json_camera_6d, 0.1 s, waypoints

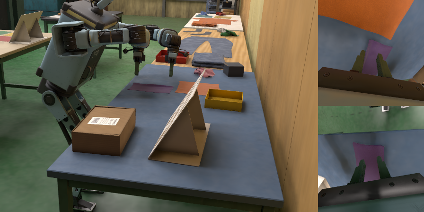R -136 -200 2245, -8 100 -5, 0 5 100, 30. L 72 -192 2241, -9 99 -5, 0 -5 -100, 30. Base. Camera 662, 3 -94 -34
{"right": {"position": [-0.136, -0.200, 2.245], "rotation": [-0.997, -0.077, 0.008, 0.004, 0.053, 0.999], "gripper": 0.030}, "left": {"position": [0.072, -0.192, 2.241], "rotation": [0.996, 0.090, -0.010, -0.005, -0.055, -0.998], "gripper": 0.030}, "base": [0.000, 0.000, 0.000]}

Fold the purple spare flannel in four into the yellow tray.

{"right": {"position": [-0.135, -0.195, 2.204], "rotation": [-0.971, -0.050, -0.232, -0.230, -0.041, 0.972], "gripper": 0.030}, "left": {"position": [0.064, -0.200, 2.245], "rotation": [0.974, 0.057, 0.221, 0.218, 0.045, -0.975], "gripper": 0.030}, "base": [0.000, -0.001, 0.000]}
